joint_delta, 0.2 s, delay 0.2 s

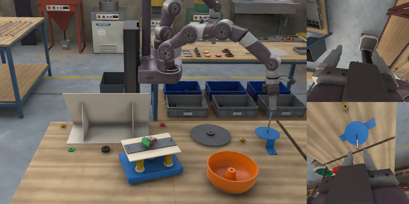R joints 29 47 17 59 3 47 165, 554 -450 213, 16 -4 -99, 27 96 0, 34. L joints 18 17 1 113 0 50 -18, 400 301 333, 0 0 -100, 0 -100 0, 94. Torso joints 839. Base. Camera -105 -1801 914, 5 89 -45, 100 -4 2

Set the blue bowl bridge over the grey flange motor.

R500514504495501487499500 L500500500500500500501500 B500500500
